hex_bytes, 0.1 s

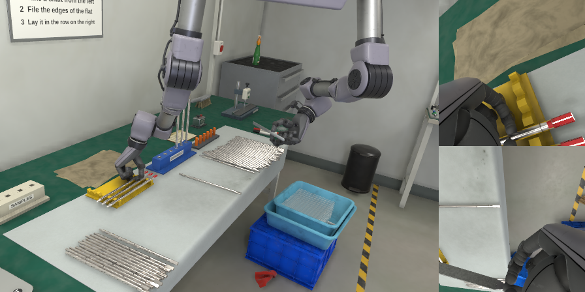R 222 402 1144, -88 -1 -47, 10 97 -20, 0, tips 15 34 109, 21 52 110, 5 45 62, -12 43 55, -28 40 51. L -227 629 1133, 37 91 -18, 91 -39 -13, 0, tips 14 -37 107, 21 -54 108, 5 -43 70, -11 -40 61, -27 -38 56. Base. Camera 646, 4 38 93, 99 -11 0

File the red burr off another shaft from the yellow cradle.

800800800800800800FFF8008008008008008008008008008008008008008008007F98167D4800800800FFF8008008008008008008007FF7E98008008008008007F3800800800
